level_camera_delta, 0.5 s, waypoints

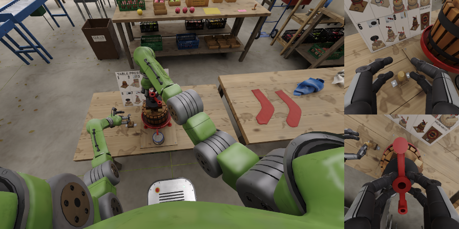R -119 576 504, 0 100 0, 79 0 61, 15, tips 19 -15 147, 18 16 146, -18 16 146, -18 -16 146. L -337 769 474, 31 66 69, 91 0 -41, 38, tips 18 27 146, 18 -27 147, -18 -26 146, -18 27 147. Base. Camera 912, 0 84 54, 100 0 0

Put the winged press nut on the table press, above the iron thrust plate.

R500499500500499500507t500497500i500503500m500503500r500497500 L500500499500500500499t500500500i500500500m500500500r500500500 B500500500
